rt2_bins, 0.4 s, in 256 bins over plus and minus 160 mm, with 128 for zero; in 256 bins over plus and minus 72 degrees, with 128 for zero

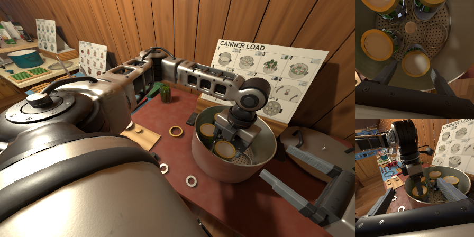R 355 -5 255, 17 97 -17, 99 -17 0, 105. L 376 122 160, 0 0 -100, -1 -100 0, 82. Base. Head 49 45. Camera 94 61 520, 47 53 -70, 75 -66 0

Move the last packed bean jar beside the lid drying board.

0 128 128 128 128 128 128 11 140 192 162 128 133 158 66 128 128 128 128 128
